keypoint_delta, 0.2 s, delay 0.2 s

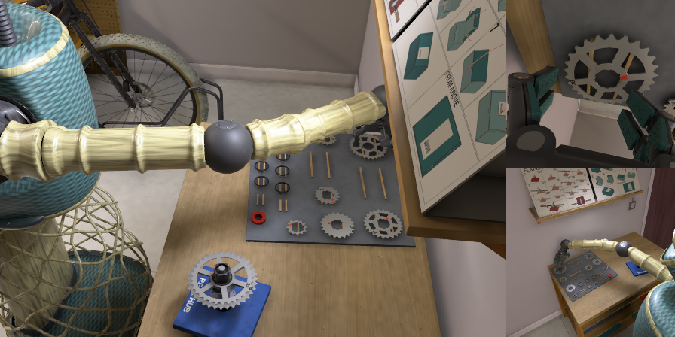R 380 997 1241, 11 88 46, -97 1 23, 92. Camera 1044, 1 67 74, 100 -1 0

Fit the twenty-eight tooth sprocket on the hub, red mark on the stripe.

R501510500502501500502501502
